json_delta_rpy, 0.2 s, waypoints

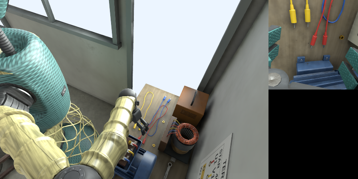R 601 -125 874, 21 -17 -96, 77 -57 27, 112. Camera 582 -552 1709, 0 64 -76, 100 2 2

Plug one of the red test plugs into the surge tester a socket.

{"arm": {"position": {"x": 2.6, "y": -2.2, "z": -2.9}, "rotation": {"roll": 0.0, "pitch": 0.0, "yaw": -0.3}, "grip": 0.64}}
